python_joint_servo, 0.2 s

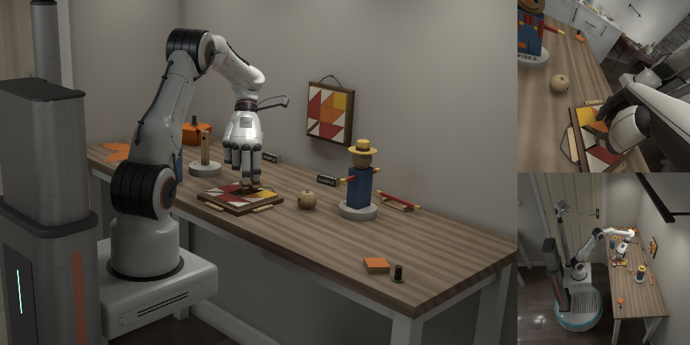R joints -26 36 79 -55 125 120, 545 168 856, 0 0 -100, -72 -69 0, 21, tips 21 46 176, 34 88 178, 9 88 178, -14 61 79, -31 60 72. Torso joints 403. Base. Camera -748 -1155 1499, 67 67 -32, 71 -70 3
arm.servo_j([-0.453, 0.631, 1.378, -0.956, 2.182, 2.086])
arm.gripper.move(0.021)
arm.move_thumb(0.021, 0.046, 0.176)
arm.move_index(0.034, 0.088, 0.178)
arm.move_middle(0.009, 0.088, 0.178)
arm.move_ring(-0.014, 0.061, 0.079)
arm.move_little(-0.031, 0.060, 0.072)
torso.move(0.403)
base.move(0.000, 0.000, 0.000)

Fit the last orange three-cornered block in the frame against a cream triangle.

arm.servo_j([-0.452, 0.638, 1.378, -0.951, 2.172, 2.093])
arm.gripper.move(0.006)
arm.move_thumb(0.021, 0.055, 0.174)
arm.move_index(0.033, 0.082, 0.176)
arm.move_middle(0.009, 0.083, 0.176)
arm.move_ring(-0.015, 0.061, 0.079)
